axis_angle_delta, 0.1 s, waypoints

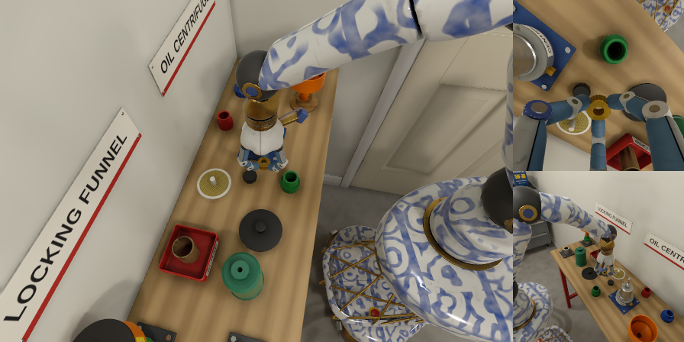R 473 -177 121, 0 0 -100, 13 99 0, 23, tips 0 -20 145, 17 10 145, -17 9 145. Base. Camera 474 164 665, 3 -51 -86, -100 4 -6

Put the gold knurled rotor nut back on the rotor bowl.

position: -0.1 -3.8 6.1; rotation: -0.01 0.05 1.00 6.5; gripper: 0.9; thumb: 0.0 1.6 -0.8; index: -2.0 -1.2 -1.2; middle: 2.0 -1.1 -1.2
base: 0.0 0.1 0.0
